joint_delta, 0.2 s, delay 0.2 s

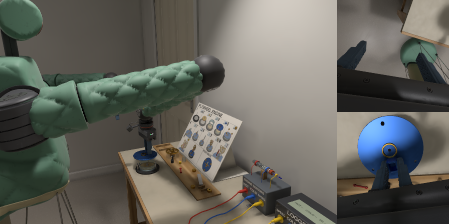R joints 100 5 -114 110 -89 64 -83, 548 198 88, 0 0 -100, -11 99 0, 18. L joints 109 98 -110 136 88 -91 39, 460 504 213, 0 0 -100, 0 -100 0, 100. Torso joints 688. Base. Camera 177 -965 615, 37 89 -26, 92 -40 -5

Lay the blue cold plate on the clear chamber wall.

R489513486507481492499482 L500500500499500500499500 B500500500
